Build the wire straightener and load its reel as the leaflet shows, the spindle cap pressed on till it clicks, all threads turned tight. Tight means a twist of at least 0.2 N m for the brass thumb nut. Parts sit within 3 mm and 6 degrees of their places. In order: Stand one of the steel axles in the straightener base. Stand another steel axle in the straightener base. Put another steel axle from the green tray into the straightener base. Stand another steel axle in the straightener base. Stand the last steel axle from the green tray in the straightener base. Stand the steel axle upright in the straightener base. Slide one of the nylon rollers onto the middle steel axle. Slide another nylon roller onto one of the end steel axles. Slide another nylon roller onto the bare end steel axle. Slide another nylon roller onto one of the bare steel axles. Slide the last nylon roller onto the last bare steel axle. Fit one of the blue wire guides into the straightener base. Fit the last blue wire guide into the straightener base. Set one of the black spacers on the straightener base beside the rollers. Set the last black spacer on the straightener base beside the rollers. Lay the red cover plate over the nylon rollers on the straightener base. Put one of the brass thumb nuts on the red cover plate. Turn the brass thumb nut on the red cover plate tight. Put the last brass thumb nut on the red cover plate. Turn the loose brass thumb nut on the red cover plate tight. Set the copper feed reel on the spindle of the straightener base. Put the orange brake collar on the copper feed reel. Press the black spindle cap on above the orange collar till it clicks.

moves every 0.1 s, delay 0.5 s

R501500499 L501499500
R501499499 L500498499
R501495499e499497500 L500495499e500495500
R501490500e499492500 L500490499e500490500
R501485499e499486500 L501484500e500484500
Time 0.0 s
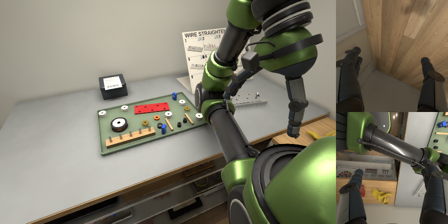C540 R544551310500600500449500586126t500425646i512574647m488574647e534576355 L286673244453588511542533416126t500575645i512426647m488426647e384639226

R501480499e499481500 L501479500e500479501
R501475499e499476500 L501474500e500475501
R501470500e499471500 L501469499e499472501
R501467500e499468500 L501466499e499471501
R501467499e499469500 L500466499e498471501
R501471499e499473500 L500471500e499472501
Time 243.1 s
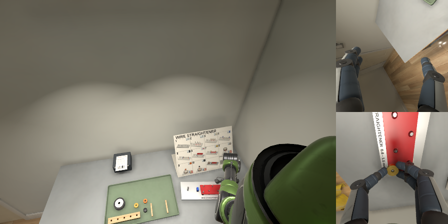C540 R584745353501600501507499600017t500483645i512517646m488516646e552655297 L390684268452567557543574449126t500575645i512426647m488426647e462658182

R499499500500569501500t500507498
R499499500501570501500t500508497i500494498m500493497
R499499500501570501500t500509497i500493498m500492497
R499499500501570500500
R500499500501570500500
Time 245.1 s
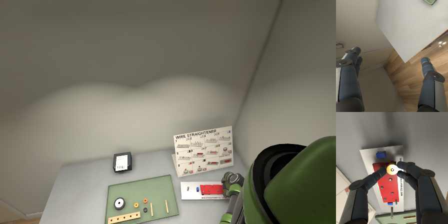C540 R584744354500600500505500400023t500479645i512520646m488518647e541663266 L390684268452567557543574449126t500575645i512426647m488426647e462658183

R499499498500430500500t500499500
R499499498499430501500
R500498498498430501500
R500498498498431500500
R500498498499431500500
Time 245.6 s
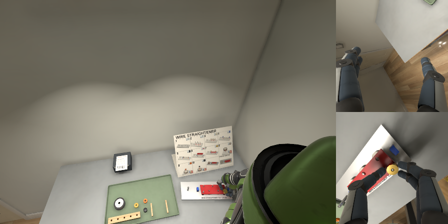C540 R584744354501600500584500445026t500478645i512521646m488521647e549661277 L390684268452567557543574449126t500575645i512426647m488426647e462658183

R500499497499431500500
R500498498499430500500
R500499498499430499500
R500498499499430499500
R500499498499431499500
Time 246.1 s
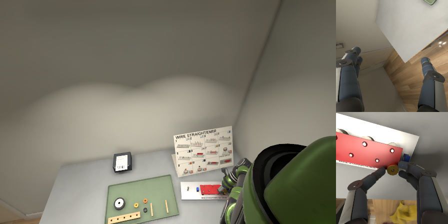C540 R584744354500600501591499541027t500477645i512522646m488521647e557656291 L390684268452567557543574449126t500575645i512426647m488426647e462658182

R500499498499431499500
R501500498499433499500t500503500i500496500m500495499
R500500498499446499500t500504500
R500500498500462499500i500495500m500495500
R500500499500479499500t500504500i500495500m500501500
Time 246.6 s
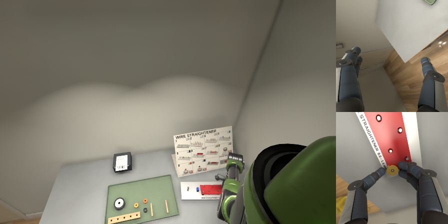C540 R584744353499600501514499599027t500477645i512522646m488521647e555654298 L390684268452567557543574449126t500575645i512426647m488426647e462658182

Rt500499500i500495500m500501500
Rt500501500i500499500m500498500
Rt500504499i500497499m500494499
Rt500506498i500496498
Rt500504498
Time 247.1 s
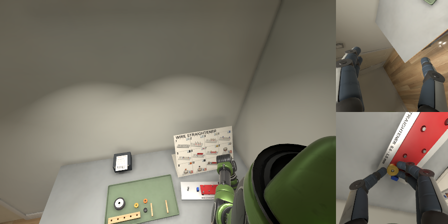C540 R585744353500600500438500578020t500481645i512517647m488518647e548658291 L390684268452567557543574449126t500575645i512426647m488426647e463658182

R500499499501509500500t500505498i500496498m500495498
R499499499501524500500t500506498i500495498m500494498
R499499498500542500500
R499499499500556501500i500496499
R499499498500564501500
R499499499500568501500
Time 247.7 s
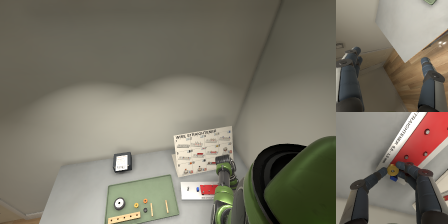C540 R585745353500600500436500577018t500482645i512516646m488517647e548658290 L390684268452567557543574449126t500575645i512426647m488426647e462658182

R499499499500569501500
R499499499499569501500
R499499499499569501500
R499499499500570501500t500507498i500495499m500493498
R499499499500570501500t500505498i500496499m500494498
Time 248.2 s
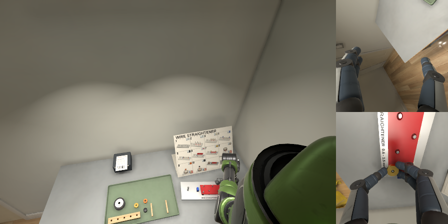C540 R584745353500600501508499600017t500482645i512516646m488517646e553654297 L390684268452567557543574449126t500575645i512426647m488426647e462658182

R499499499500570501500t500507498
R499499499500569501500i500494498m500493498
R499499499501569500500t500509497m500492497
R499499499501570500500
R499499499501570500500t500508497
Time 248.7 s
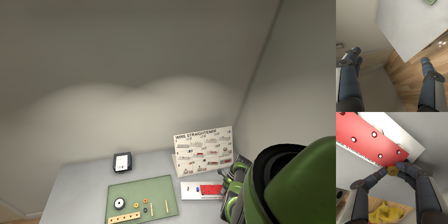C540 R584745354501600500588499547017t500482645i512516646m488517646e557655294 L390684268452567557543574449126t500575645i512426647m488426647e462658182

R500499499501570500500
R500499499501570500500
R500499499501569500500
R500499499501567499500
R500499499501563499500
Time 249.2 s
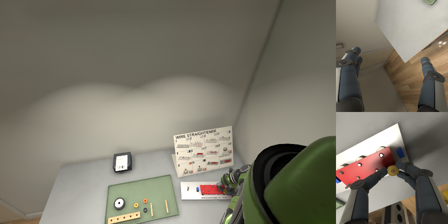C540 R584745354500600499587499451016t500483644i512516646m488517646e551660280 L390684268452567557543574449126t500575645i512426647m488426647e462658182

R500499499501558499500
R500498499502547499500t500505499i500496499m500496499
Rt500501500i500499500m500499500
R499497500501508498500t500499500i500501500m500501500
R499497500500487498500t500498500i500503500m500503500
